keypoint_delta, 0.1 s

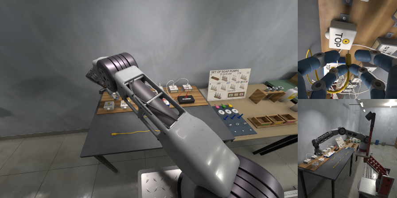R -236 555 599, 41 89 21, -34 -6 94, 22, tips 18 -19 131, 18 19 130, -18 10 147, -18 -7 145. Base. Head -6 45. Camera 692, 0 70 71, 100 0 0

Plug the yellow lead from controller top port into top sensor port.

R498522505513494496513497496t500500500i500500500m500487494r500517491 B500500500 E500500
